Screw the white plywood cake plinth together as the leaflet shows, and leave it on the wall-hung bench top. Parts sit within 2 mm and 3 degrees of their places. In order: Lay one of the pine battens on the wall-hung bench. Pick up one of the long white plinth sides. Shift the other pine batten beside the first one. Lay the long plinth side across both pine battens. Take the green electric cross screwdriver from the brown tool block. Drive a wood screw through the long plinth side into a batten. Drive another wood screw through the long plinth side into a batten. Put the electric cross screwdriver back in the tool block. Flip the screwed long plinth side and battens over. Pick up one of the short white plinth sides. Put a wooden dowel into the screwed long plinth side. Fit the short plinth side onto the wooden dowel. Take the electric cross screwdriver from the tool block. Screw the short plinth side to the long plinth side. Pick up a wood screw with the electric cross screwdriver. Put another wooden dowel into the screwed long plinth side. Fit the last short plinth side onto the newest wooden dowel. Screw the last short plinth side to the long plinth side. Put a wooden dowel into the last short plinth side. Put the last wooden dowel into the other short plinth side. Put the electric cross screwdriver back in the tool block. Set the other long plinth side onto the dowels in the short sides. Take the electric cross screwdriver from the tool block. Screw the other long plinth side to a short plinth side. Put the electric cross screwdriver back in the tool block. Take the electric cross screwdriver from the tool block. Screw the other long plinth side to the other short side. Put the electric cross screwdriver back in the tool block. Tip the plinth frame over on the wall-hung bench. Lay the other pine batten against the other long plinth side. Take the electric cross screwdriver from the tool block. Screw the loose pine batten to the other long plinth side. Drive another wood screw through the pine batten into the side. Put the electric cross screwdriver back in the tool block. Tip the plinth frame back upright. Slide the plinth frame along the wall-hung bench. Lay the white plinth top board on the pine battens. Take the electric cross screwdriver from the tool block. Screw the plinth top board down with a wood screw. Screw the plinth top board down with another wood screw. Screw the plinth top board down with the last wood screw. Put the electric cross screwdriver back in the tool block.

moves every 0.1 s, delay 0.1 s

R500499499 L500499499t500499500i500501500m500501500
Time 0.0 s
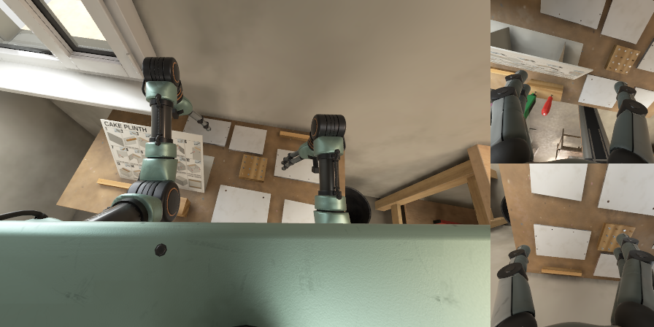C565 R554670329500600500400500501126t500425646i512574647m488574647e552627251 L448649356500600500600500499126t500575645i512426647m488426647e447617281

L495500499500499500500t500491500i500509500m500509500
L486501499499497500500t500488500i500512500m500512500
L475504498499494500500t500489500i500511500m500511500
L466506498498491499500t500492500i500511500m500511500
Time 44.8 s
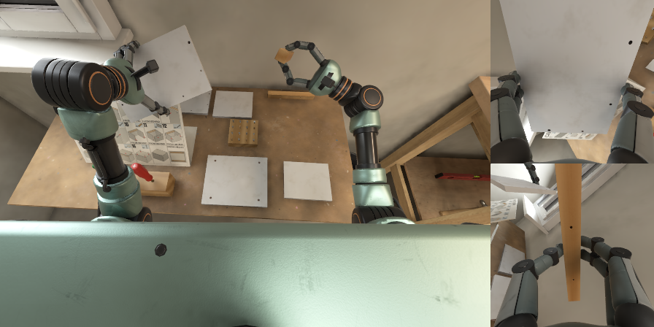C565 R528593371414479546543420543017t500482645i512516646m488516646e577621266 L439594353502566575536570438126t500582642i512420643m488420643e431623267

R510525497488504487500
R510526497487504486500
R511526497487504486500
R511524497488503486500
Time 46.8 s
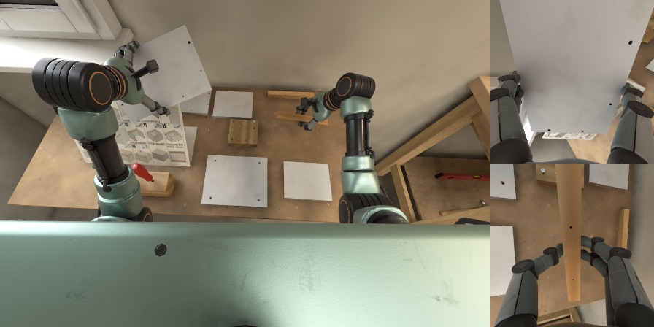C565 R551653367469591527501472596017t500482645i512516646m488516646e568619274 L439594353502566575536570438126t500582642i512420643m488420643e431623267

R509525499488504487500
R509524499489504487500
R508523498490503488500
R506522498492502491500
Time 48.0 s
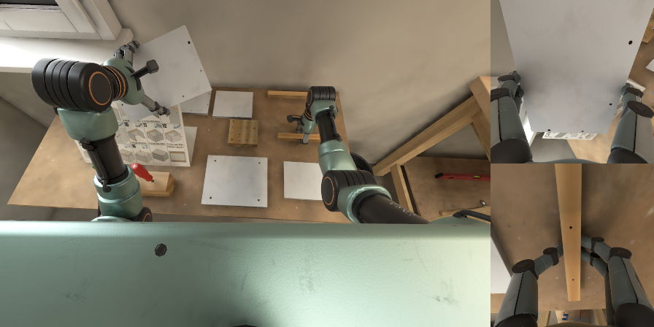C565 R558682366499600502503498600017t500482645i512516646m488516646e559613286 L439594352502566575536570438126t500582642i512420643m488420643e431623267

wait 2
Rt500518493i500484494m500484494
Rt500501500i500499500m500499500
Rt500499500i500501500m500501500
Rt500498500i500503500m500503500
Rt500497500i500504500m500503500
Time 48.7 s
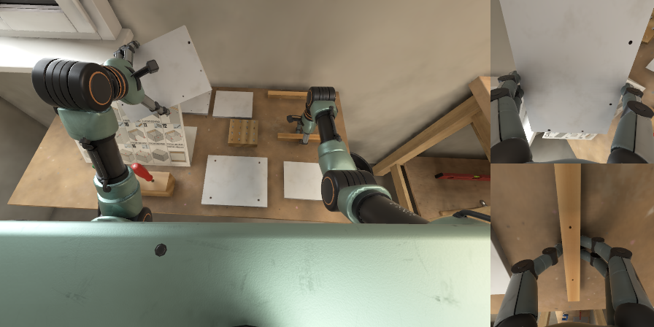C565 R558682367499600502503498600021t500479646i512518646m488518646e559613286 L439594353502566575536570438126t500582642i512420643m488420643e431623267

Rt500492500i500508500m500509500
Rt500486500i500512500m500512500
Rt500485500i500509500
Rt500487500i500506500
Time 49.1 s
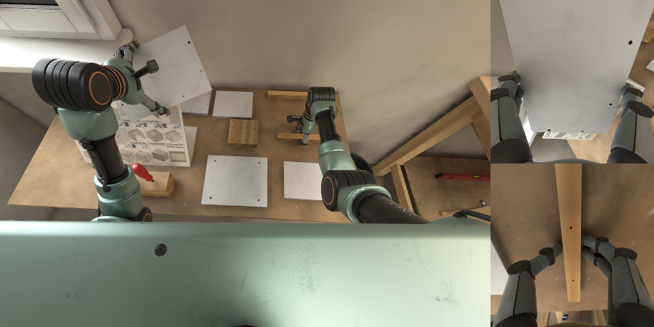C565 R558682366499600502503498600034t500474645i512525646m488525647e559613286 L439594353502566575536570438126t500582642i512420643m488420643e431623267

Rt500492500
hold
Rt500498500
Rt500499500
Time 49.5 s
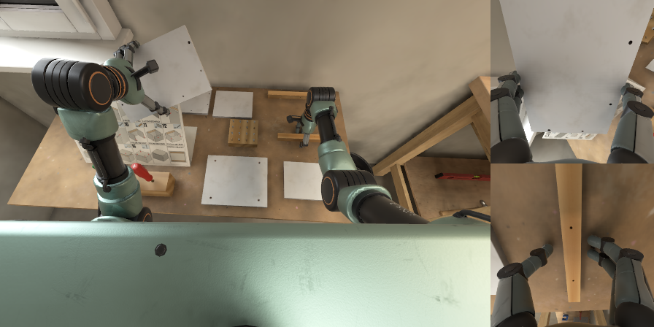C565 R558682366499600502503498600052t500462645i512531646m488531646e559613286 L439594352502566575536570438126t500582642i512420643m488420643e431623267

Rt500501500
Rt500503500
Rt500504500
Rt500504500
R501499500t500504500
hold
Rt500503500
hold
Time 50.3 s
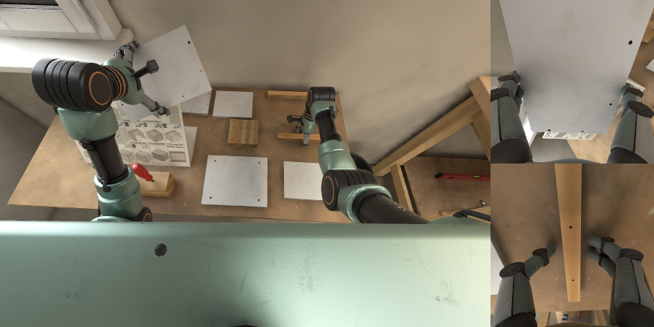C565 R558682367499600502503498600047t500466645i512531646m488531646e559613286 L439594353502566575536570438126t500582642i512420643m488420643e431623267

Rt500503501
R500498499
R500491499
R501482499
R504471497501502500500t500499499
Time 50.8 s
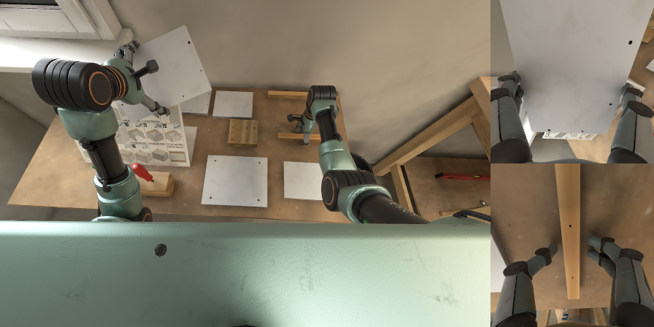C565 R558678367499600502503498600045t500469646i512531646m488531646e559613285 L439594352502566575536570438126t500582642i512420643m488420643e431623267

R509463494502504501500
R521462488504507501500
R532464483506511501500t500499500
R539469479508513502500
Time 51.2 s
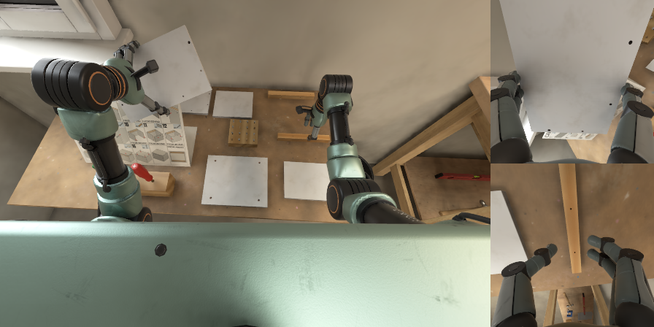C565 R567663363499600509514492599046t500468645i512531646m488531646e566617279 L439594352502566575536570438126t500582642i512420643m488420643e431623267

R541472479508514502500
R539475480508514502500
R535478482507513501500
R528482484506510501500
